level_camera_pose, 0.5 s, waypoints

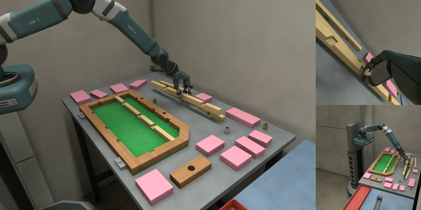R 102 459 939, 12 98 -15, 81 0 59, 13, tips 15 31 124, 22 59 126, 4 60 125. Base. Camera 524, -2 48 88, 100 5 0
R525615485512598485581500559013t500500500i500500500m500500500 B500500500

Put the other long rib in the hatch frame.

R523602483495599486586511549000t503526490i498482493m500491496
